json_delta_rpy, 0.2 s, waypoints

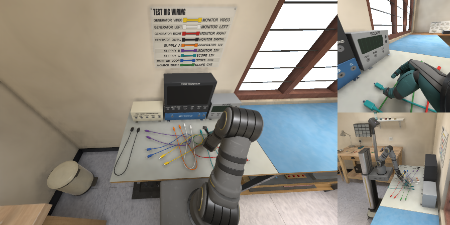R 471 -167 61, 73 9 -68, 12 -99 0, 19, tips 13 17 104, 12 61 105, 5 36 63. Base. Head -3 45. Camera 21 154 718, 71 -4 -71, -5 -100 0

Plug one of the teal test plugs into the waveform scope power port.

{"arm": {"position": {"x": 19.6, "y": -1.6, "z": -8.1}, "rotation": {"roll": 0.0, "pitch": 0.0, "yaw": -4.5}, "grip": 0.18, "thumb": {"thumb_x": 0.0, "thumb_y": 2.0, "thumb_z": 0.0}, "index": {"index_x": 0.0, "index_y": -1.0, "index_z": 0.0}, "middle": {"middle_x": 0.0, "middle_y": 1.0, "middle_z": 0.0}}, "base": {"forward": 0.1, "left": 0.0, "turn_left": 0.0}, "head": {"pan": -0.1, "tilt": 0.0}}
